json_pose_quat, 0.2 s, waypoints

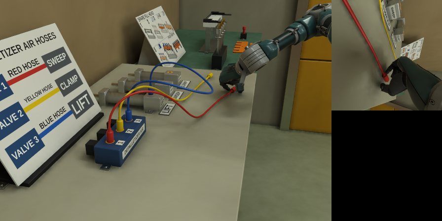R 385 -420 863, -18 -59 -78, 96 -29 0, 19, tips 14 23 124, 14 70 125, 7 43 74, -10 40 66, -22 39 59. Base. Camera 292 835 1332, 25 -88 -41, -96 -27 -1
{"arm": {"position": [0.385, -0.420, 0.863], "rotation": [0.195, 0.758, 0.563, -0.265], "gripper": 0.019, "thumb": [0.014, 0.023, 0.124], "index": [0.014, 0.070, 0.125], "middle": [0.007, 0.043, 0.074], "ring": [-0.010, 0.040, 0.066], "little": [-0.022, 0.039, 0.059]}, "base": [0.000, 0.000, 0.000]}

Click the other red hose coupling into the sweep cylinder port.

{"arm": {"position": [0.384, -0.420, 0.860], "rotation": [0.190, 0.756, 0.566, -0.266], "gripper": 0.014, "thumb": [0.016, 0.028, 0.124], "index": [0.015, 0.066, 0.125], "middle": [0.006, 0.043, 0.074], "little": [-0.021, 0.039, 0.059]}}
